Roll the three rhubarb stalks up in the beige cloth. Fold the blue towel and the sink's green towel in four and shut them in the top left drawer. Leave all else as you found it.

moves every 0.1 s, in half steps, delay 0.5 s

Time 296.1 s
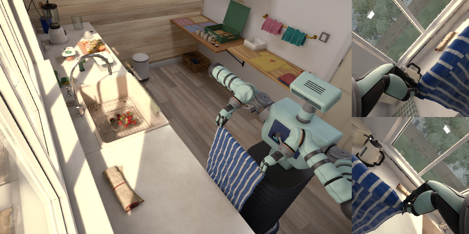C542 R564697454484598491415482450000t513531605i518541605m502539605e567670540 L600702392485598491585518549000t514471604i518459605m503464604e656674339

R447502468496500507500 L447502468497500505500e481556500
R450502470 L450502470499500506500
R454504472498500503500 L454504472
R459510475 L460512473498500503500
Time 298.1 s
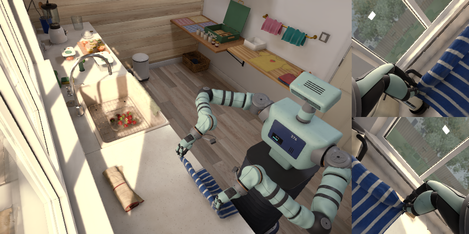C542 R516724426478597487417475451000t513531605i518541605m502539605e553699517 L552729364478597487584526549000t514471604i518459605m503464604e643714345

hold
hold
hold
hold
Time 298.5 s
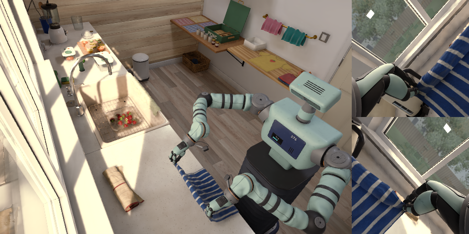C542 R509731422478597487417475451000t513531605i518541605m502539605e553704512 L545736360478597487584526549000t514471604i518459605m503464604e642717347

hold
R501496498 L500496500
hold
R502496501
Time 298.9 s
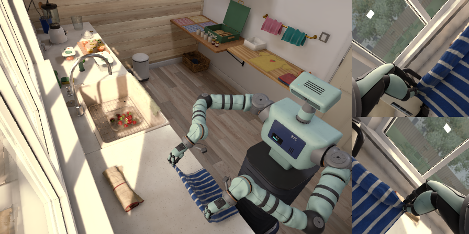C542 R509732422478597487417474451000t513531605i518541605m502539605e553704512 L545737360477597487583526549000t514471604i518459605m503464604e642717347

R502496501
hold
hold
hold
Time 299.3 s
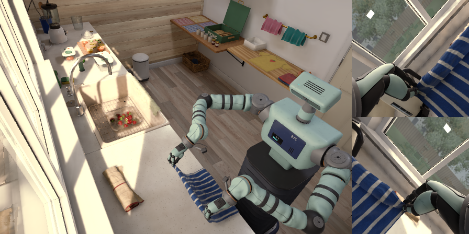C542 R508732421478597487417474451000t513531605i518541605m502539605e553704512 L544737360477597487583526549000t514471604i518459605m503464604e641717347

R497490498 L497490498
R490484497 L489482495
R486480496 L484480495
R484478495 L484480495
R486478496 L486478496
R489482495 L490482497
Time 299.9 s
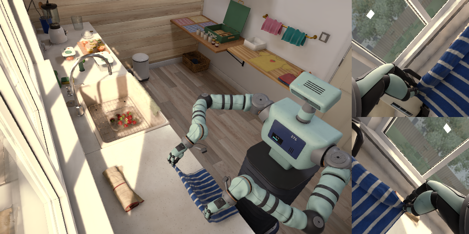C542 R508731421478597487417474451000t513531605i518541605m502539605e552704511 L544736360477597487583526549000t514471604i518459605m503464604e641717348

R495488497501500503500 L497488498
hold
hold
hold
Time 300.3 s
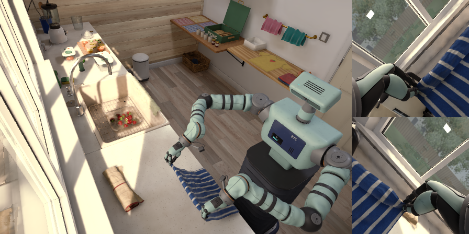C542 R504727420478597487417475451000t513531605i518541605m502539605e552702509 L540732358478597487583526549000t514471604i518459605m503464604e638714350

R503496502
hold
R502502501 L502502501
R500522500502500497500 L499522502501500498500
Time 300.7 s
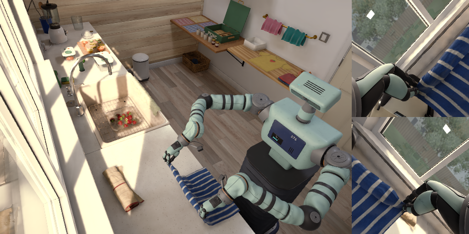C542 R503726419477597487417474451000t513531605i518541605m502539605e552702508 L539731358477597487583526549000t514471604i518459605m503464604e637713350

R497542501503500495500 L498540503503500495500
R496550502503500495500 L495546504504500493500
R500550504503500495500 L497544505503500495500
R508538507503500495500 L506534509502500497500
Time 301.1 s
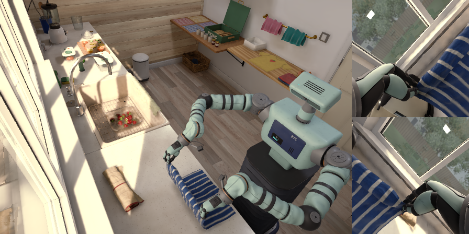C542 R503727420477597487417474451000t513531605i518541605m502539605e552702508 L539732358477597487583526549000t514471604i518459605m503464604e637713350

R519526511503500495500 L517522510502500497500
R532518517502500497500 L530516516503500495500
R540516522502500497500 L539514521503500495500
R546514528502500497500 L544512524502500497500
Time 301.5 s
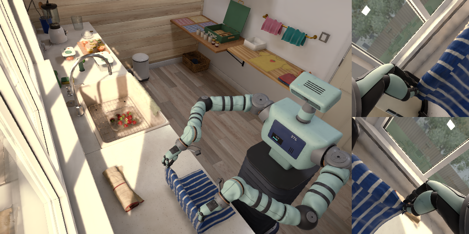C542 R502738420481598490416479450000t513531605i518541605m502539605e552706508 L538742359482598489584521549000t514471604i518459605m503464604e636717352

R548516529502500497500 L545512525502500497500e522510487
R549516527503500495500 L545512525503500495500
R547516526503500495500 L541514525
R542520523503500495500 L539516521502500497500
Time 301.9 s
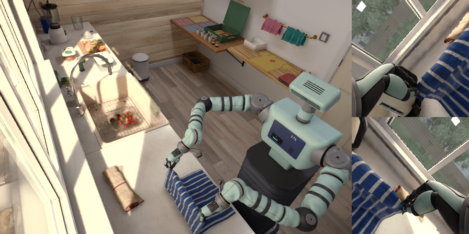C542 R508743424484598491415482450000t513531605i518541605m502539605e553709512 L543747362485598491585518550000t514471604i518459605m503464604e639721351

R539520521503500495500 L537516520503500495500
R538520523503500495500 L537518520503500495500
R538520523e505498519 L534516521503500495500
R539520521502500497500e504498516 L534516521503500495500
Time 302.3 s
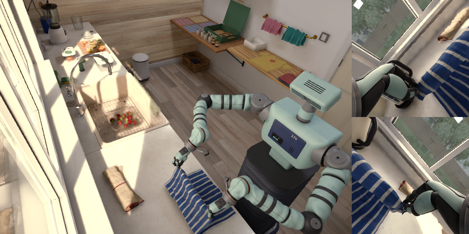C542 R518748430487599493415485450000t513532605i518541605m502539605e554709519 L552751368487599493585515550000t514471604i518459605m503464604e644724348

R538518523503500495500e505504515 L537518520503500495500
R537520520503500495500 L535520519
R535520519503500495500 L534518518502500497500
R536522522503500495500 L535518519503500495500
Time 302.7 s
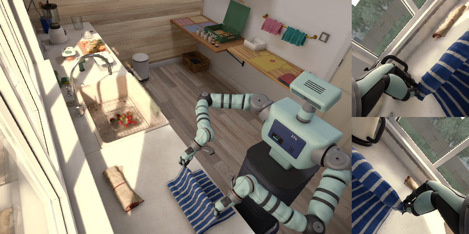C542 R526753435490599495414489450000t513532605i518541605m502539605e556710524 L560755373490599495586511550000t514471604i518459605m503464604e647727347

R537522520502500497500 L534520521503500495500
R537524520502500497500 L534522521
R536526522502500497500 L534522521502500497500
R536528522502500497500 L535524519502500497500
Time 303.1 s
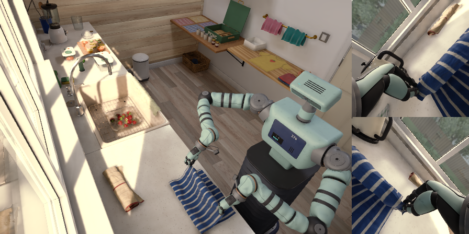C542 R534758440493600497414493449000t513532605i518541605m502539605e557711528 L568760377493600496586508550000t514471604i518459605m503464604e651731347

R537528520503500495500 L535526519502500497500
R534526518 L534526518502500497500
R532524517502500497500 L531524519502500497500
R527522517 L527520517502500497500e507508500
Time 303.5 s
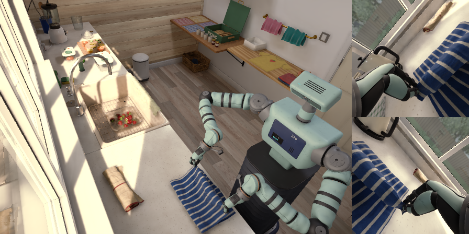C542 R542764444496600498414496449000t513532605i518541605m502539605e559714532 L575765382496600498586504550000t514471604i518459605m503464604e654735347

R522518513501500498500 L521514512500500496500
R513506506501500498500 L513506506
R506500501
L503498499
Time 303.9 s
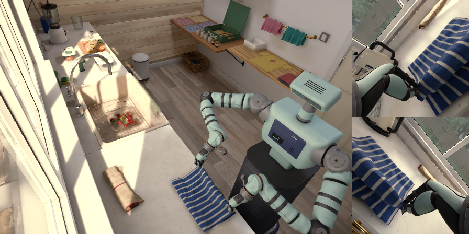C542 R549771449499600500414499449000t513532605i518541605m502539605e561717535 L582771386498600500586502550000t514471604i518459605m503464604e658739347

hold
hold
R498510499501500498500 L498510499503500499500
R493524496503500495500 L495524497505500496500
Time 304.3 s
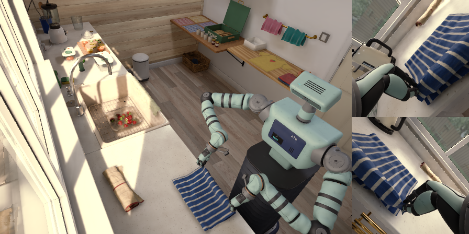C542 R552774450500600500414500449000t513532605i518541605m502539605e561718536 L585774387500600500586500550000t514471604i518459605m503464604e658740347

R491530492504500493500 L494532494504500493500
R490532494505500491500 L492534493505500491500
R493528496504500493500 L495528497504500493500
R495518497502500497500t502522491 L498518499502500497500
R499508497t501513495i499494498m501501499 L501508498t500489496i499506497m500497500
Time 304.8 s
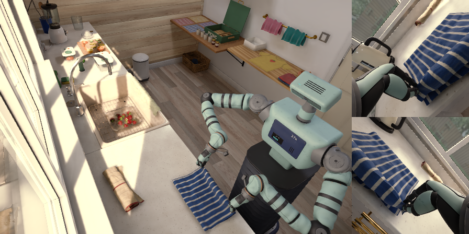C542 R551777450502600501414502449000t513532605i518541605m502539605e561720535 L584777387502600502586498550000t514471604i518459605m503464604e659740348

Rt500495499i500511501m501515501 L503500499t499504500i500489501m500483502
Rt500483500i500520501m500522501 Lt499515500i500475501m499473502
Rt500479500i500524499m501521500 Lt499518501i499478501m501475501
Rt500483501i499518499m501516500 Li499482500m501483500
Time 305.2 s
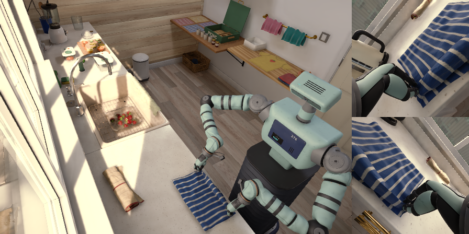C542 R549783449507600504414508450000t513532605i518541605m502539605e561723533 L583783386507600504586492550000t514471604i518459605m503464604e658742349

Rt500492500i499509499 Lt500507500i499493499
Rt500498500
hold
hold
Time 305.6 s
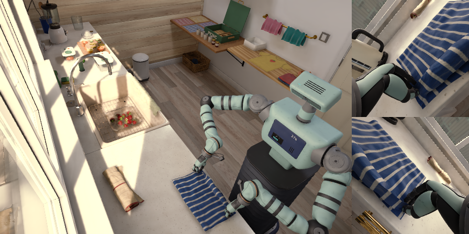C542 R549784449507600504414508450024t513520605i518557606m502557606e561723532 L583784386507600504586492550026t513480604i519441606m502442606e658742349

hold
hold
hold
hold
hold
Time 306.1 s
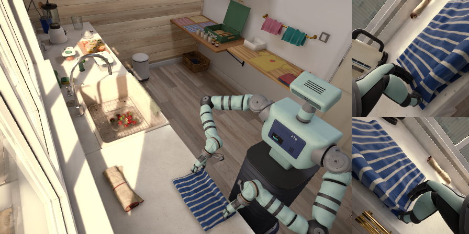C542 R549784449507600504414508450040t513513605i518566605m504566606e561723532 L583784386507600504586492550040t513487604i518434605m503434606e658742349

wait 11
R503484502499500502500 L503486499499500502500
R503470502498500503500 L503470499498500503500
R502456501496500507500 L504456500497500505500
R502446504495500509500e495468509 L505446499495500509500
R502446504496500507500 L505448499495500509500
R503456502497500505500 L504456498496500507500
R502474501 L503472499
hold
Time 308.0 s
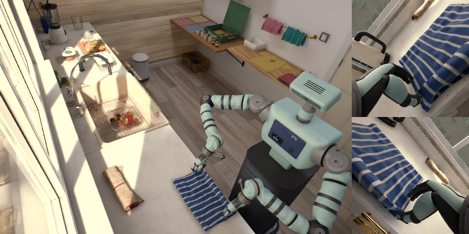C542 R549778449504600502414505449040t513513605i518566605m504566606e561720534 L583778386505600503586495550040t513487604i518434605m503434606e658740348

hold
hold
R503496499 B501500500
B509498499
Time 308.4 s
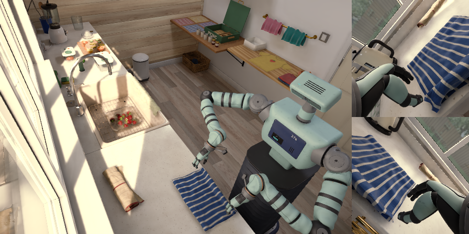C542 R549769450500600500414500449040t513513605i518566605m504566606e560715535 L583769386500600500586500550040t513487604i518434605m503434606e657738346

B523494497
R494502499500500500500 B534491496
B536490496
B529492496
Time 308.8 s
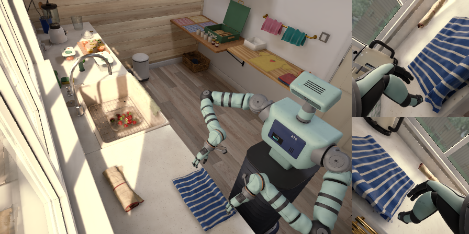C542 R549769449500600500414500449040t513513605i518566605m504566606e560715535 L583769386500600500586500550040t513487604i518434605m503434606e657738346

R503496502 B516496498
hold
hold
hold
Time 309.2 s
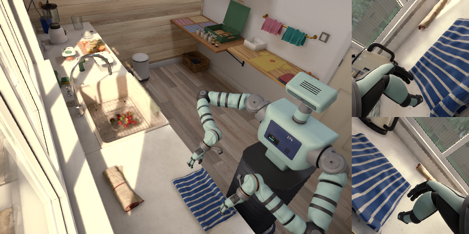C542 R536769447500600500413500450040t513513605i518566605m504566606e548715533 L570770383500600500587500550040t513487604i518434605m503434606e644738343

hold
hold
hold
L498498499
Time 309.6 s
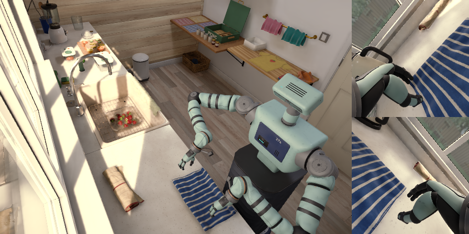C542 R532769447500600500413500451040t513513605i518566605m504566606e545715532 L566769382499600500587500549040t513487604i518434605m503434606e640738341

hold
hold
R520494502t500503500i500498500m500498500 L481492512t500498500i500502500m500502500
R527498505t500506500i500495500m500494500 L447490522500502500500t500495500i500505500m500505500
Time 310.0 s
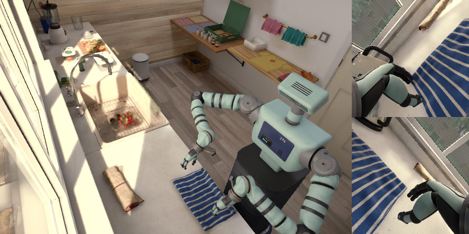C542 R531770446500600500413500451040t513513605i518566605m504566606e545715532 L565770382500600500587500549040t513487604i518434605m503434606e639738342

R534500509t500506500 L427488529t500495500m500505500
R541498510500498500500i500495500m500495500 L420486534500502500500t500495500i500505500m500505500
R543498509t500504499i500498499m500499499 L421484539499504502500t500498500i500502500m500501500
R544496507t501510498i500494499m500497499 L425484544t500491499i500506499m500503499
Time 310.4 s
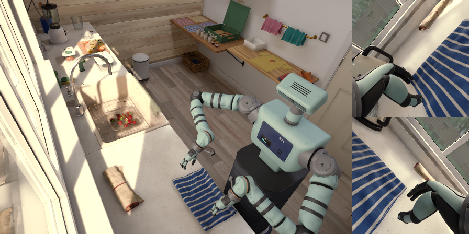C542 R534769447500600500413500451040t513513605i518566605m504565606e545715532 L564769383500600500587500549040t513487604i518434605m503434606e637737343

R536496505t500502500i500499500m500499500 L434486549501502503500t499500500i500501500m500501500
R528498503t500507499i500495500m500497500 L444490555501504503500t500493499i500505499m500504499
R518502501t499495501i500502501m500501501 L451498564t500503500i500498500m500500501
R512506500m500501500 L456508571m500499500
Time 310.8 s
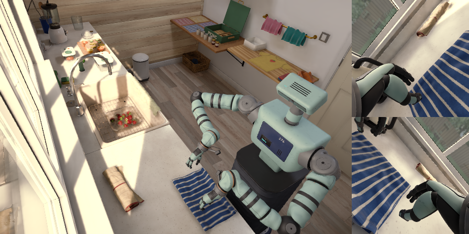C542 R541769448500600500413500450028t513519605i517560605m504560605e545716533 L546767390501600500588499547029t513482604i518440605m503440605e623735352

R510510499 L459518578501504503500i500497501
R510514499i500501500 L459524582t500502501m500499500e464484581
R510518499 L460528581e465478586
R507518500 L463528575499502502500e468466586
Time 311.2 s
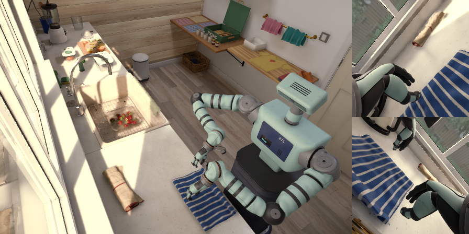C542 R547770449500600500413500450020t513525604i517557605m504558605e546718532 L533766402500600500589500546021t513477604i518444605m503442605e611731366

R505516499 L469524565e472458579
R505512499 L474518552502502501500e482462573
R505506499 L486508529e493478547
L498498508501502503500
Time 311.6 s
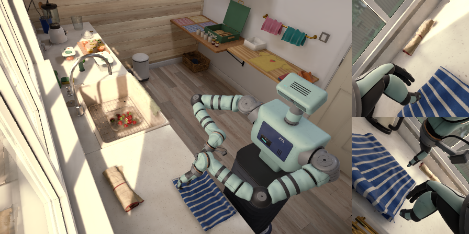C542 R549773449500600500414500450027t512520605i518559605m504559605e546721532 L523772420500600500590500544028t513481604i518440606m503440605e603728384

hold
hold
hold
hold
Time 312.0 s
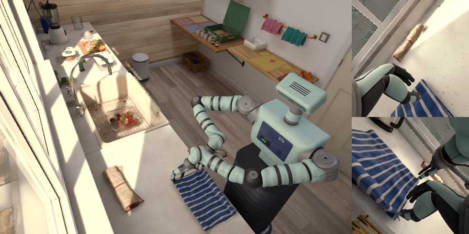C542 R549777449500600500414500450027t512519605i518559605m504559605e547724532 L517777431501600500590500543028t513481605i518441606m503440605e599721399

R502504501 L504504500
R501512498 L504512500500498500500
R502518497 L504518500e499498513
R502520497 L504520500e500496512
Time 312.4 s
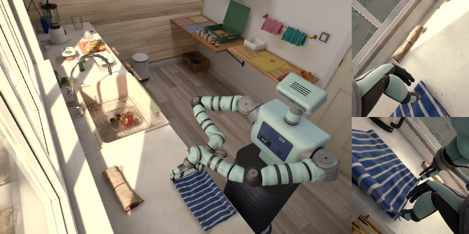C542 R550777449500600500414500450027t512519605i518559605m504559605e547724532 L517777431500600500591500542028t513481605i518441606m503440605e599721398

R499520497 L505520499e500500512
R501520498 L505520499500498500500e504502514
R501518498 L505516499e503504515
R502514497 L504512500e502502513
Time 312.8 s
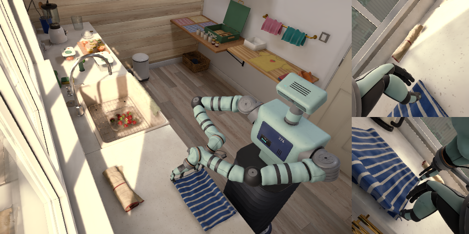C542 R549780449500600500413500450027t512519605i518559605m504559605e548725532 L517780432500600500590500543028t513481605i518441606m503440605e599721400

Rt501500500 L503506499
R503504499
hold
hold
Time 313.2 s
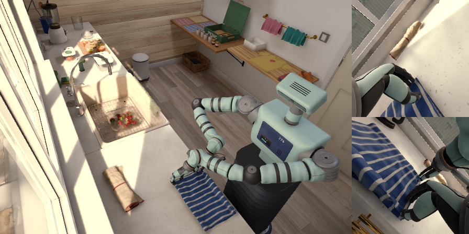C542 R549785449500600500414500450027t512519605i518559605m504559605e549728531 L517785431500600500590500544028t513481605i518441606m503440605e599721402

Rt502501501i500497500m500497500 Lt500496500i500504500m500503500
Rt502503501i500495500m500495500 Lt500494500i500506500m500505500
Lm500505500
Rt501504500i500495500m500495500 L504502498t500494500i500507500m500505500
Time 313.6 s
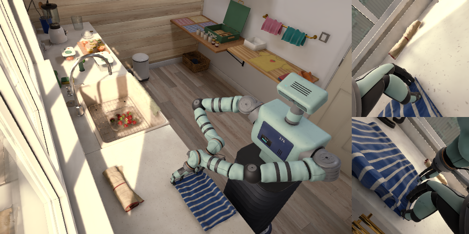C542 R549785449500600500414500450026t511520604i518559605m504559605e549728531 L517785432500600500590500544027t512481605i518441606m503441605e599721403

Rt501504500i500495500m500495500 Lt500494500i500506500m500505500
Rt501504500i500495500m500495500 Lt500494500i500507500m500505500
Ri500495500m500495500 Lt500494500i500507500m500506500
Rt501503500i500494500m500495500 L501502498i500508499m500506499
Rt501504500i500494500m500494500 Lt501498499i500509499m500506500
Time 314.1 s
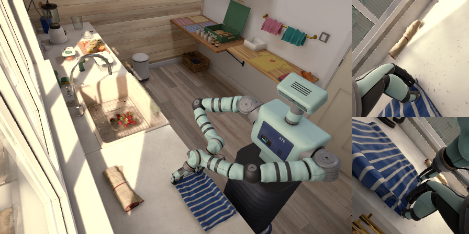C542 R549785449500600500414500450018t512523604i517554605m504554605e549728531 L517785432500600500590500544018t512476605i518446606m503446605e599721403

Ri500494500m500494499 Li500509498m500506500
Rt501499500i500494499m500498499 Li500507498m500505500
Ri500493498 Lm500506499
Rt501504499i500495498m500497498 Lt501497499i500502499
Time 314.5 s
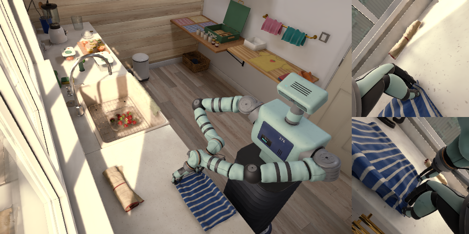C542 R549785448500600500414500450010t512526604i518548606m504550606e549728531 L517785432500600500590500544010t512474606i518452607m503452606e599721403

Rt502513497i499492497m500494498 Lt501489497i499504498m500502498
Rt503520494i498488495m500491497 Lt502482494i498508496m501503497
Rt503521493i498487494 Lt503476492i498512495m501505497
Rm501491496
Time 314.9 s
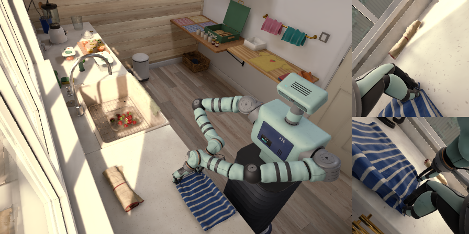C542 R549785448500600500414500450006t512526604i518543606m503548606e549728531 L517785432500600500590500544003t512475605i518460605m503458605e599721403

Rt503520493i501486494 Lt504479492m500504498
Rt503519492m501494497 Lt504478492i499513494m500506497
Rt503520492m500493497
Ri498486493
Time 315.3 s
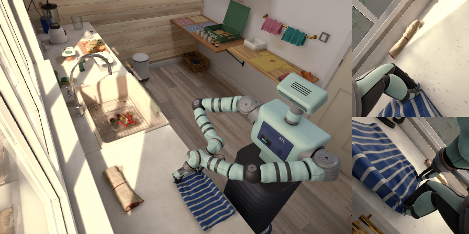C542 R549785448500600500414500450001t512529604i515542605m503544605e549728531 L517785432500600500590500544000t511472604i516460604m504460604e599721403

hold
Lt504477491m500506497
R501498498502500501500 L502494497502500501500
R501488498503500502500 L504484498503500502500
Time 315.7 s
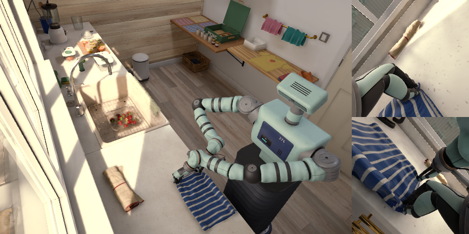C542 R549785448500600500414500450000t511530604i517541605m504543605e549728531 L517785432500600500590500544000t511472605i517461604m504460604e599721403

R504478498 L505476496503498502500e494478478
R505470496504500505500 L508468495505498503500e492472474
R510458492508500507500 L511458493509500505500e494474455
R513448487510500506500 L513450487512500507500
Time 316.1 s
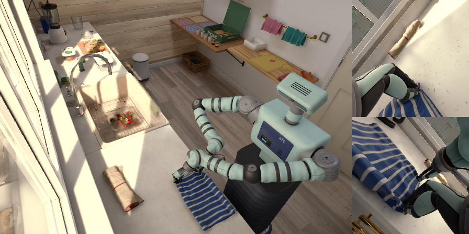C542 R549785449500600500414500450000t512530604i518540605m503542605e548728531 L517785432500600500590500544000t511472605i517461604m504460605e599721402

R513448482512500507500 L514448480516500509500
R513450482512500507500e477478452 L513448478516500509500
R510466487509500505500e484482468 L511466485510500506500
R505486496
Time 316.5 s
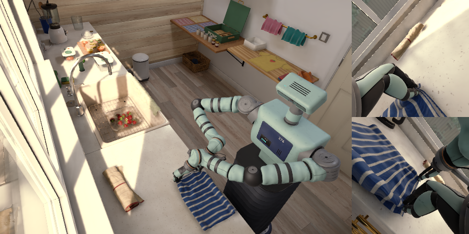C542 R549779448497600504414499450000t512531604i518540605m503541604e547727528 L518779431497600504590501545000t512472605i517461604m504461604e598716394

L503496502
hold
hold
hold
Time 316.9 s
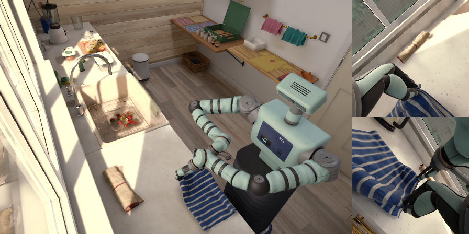C542 R551769445492599512414499450000t512531604i518540605m503541604e542723519 L520769427491599514589502545000t512472605i517461604m504461604e599712381

hold
R505498496 L505496496
hold
hold
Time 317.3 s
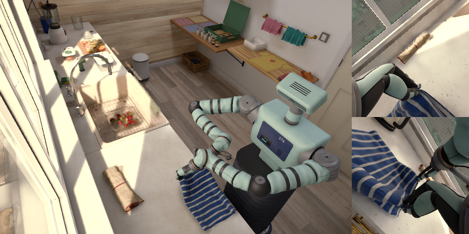C542 R551769445492599512414499450000t512531604i518540605m503541604e542723519 L520769428491599514589502545000t512472605i517461604m504461604e599712381

R495510501494500499500 L502502501
R488524505489500498500 L502506501
R483532509487500499500 L503506502
R482536508484498500500 L503508502
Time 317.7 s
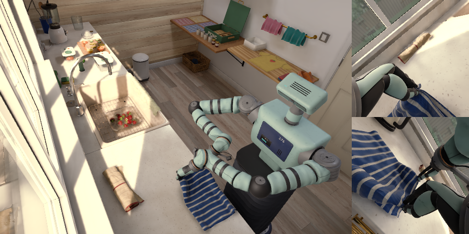C542 R551769444492599512414499450000t512531604i518540605m503541604e542723518 L520769427491599514589502545000t512472605i517461604m504461604e599712381

R484532507486498501500 L502508501
R489526507488500500500 L502506501
R494514503493500500500
hold
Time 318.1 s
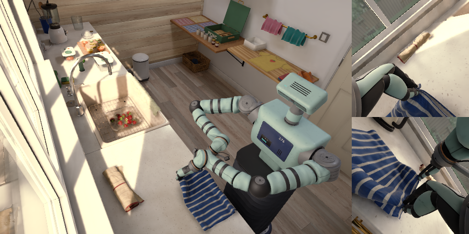C542 R548774445493600505414497450000t512531604i518540605m503541604e545726525 L520771427491599514589502545000t512472605i517461604m504461604e599712381

hold
hold
hold
R503496502
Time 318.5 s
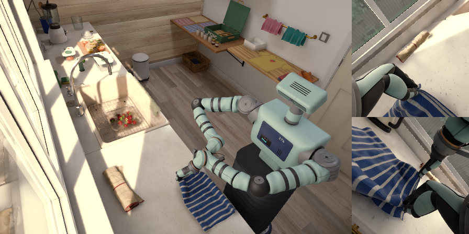C542 R545781446493600497414493450000t512531604i518540605m503541604e548727531 L519772428491599514589502545000t512472605i517461604m504461604e599714382

L503496502
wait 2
R503496499
hold
R503498499
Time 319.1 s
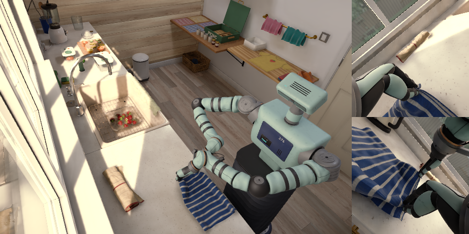C542 R545781447493600497414492450000t512531604i518540605m503541604e548727531 L519772428491599514589502545000t512472605i517461604m504461604e599714382

R505506503499500502500
R508514507498500503500
R509514508498500503500
R509512505498500503500i498487494
R503506502t502512495i499495497m501502499
R502502501t502496500i500511501m500514501
